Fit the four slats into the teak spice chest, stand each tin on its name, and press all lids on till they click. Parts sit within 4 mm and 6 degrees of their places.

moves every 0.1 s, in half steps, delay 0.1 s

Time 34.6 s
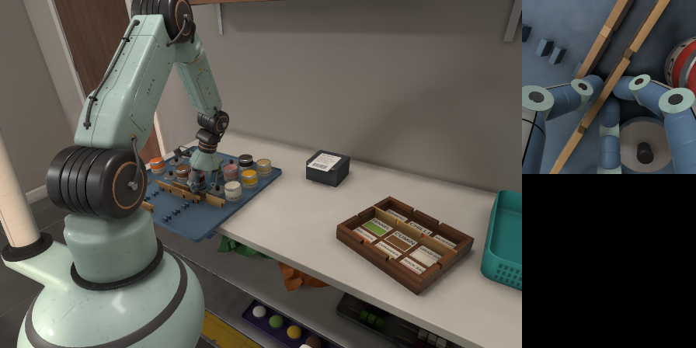C530 R434644478469594489552527581009t500486647i509506647m489507647e443511441

Rm504497500
R500498498m504497500
R500486500t500501499i498499499m502499498
R500474500t500513494i484491490m515491489
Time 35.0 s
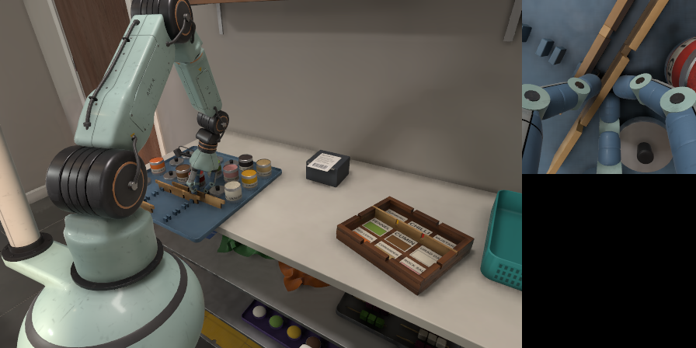C530 R434644478469594489552526581008t500484647i511507647m493504647e443511440

R500468500t500523487i472484479m525485478
R500470500t500528482i469481471m529482471
R500482500t500526483i471483473m529482471
Ri471483473
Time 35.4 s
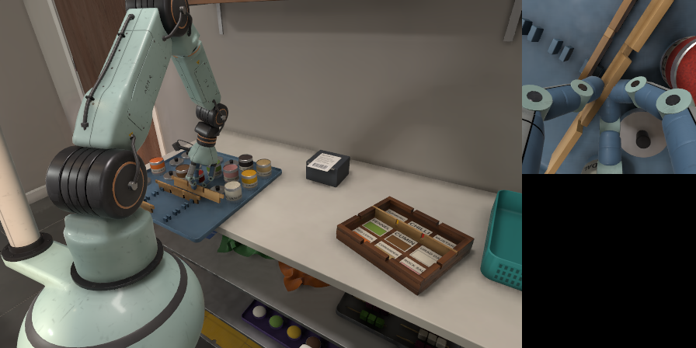C530 R434638478469594489552526581001t500488645i506504644m496503645e442507437

hold
hold
R511482495
R525462486
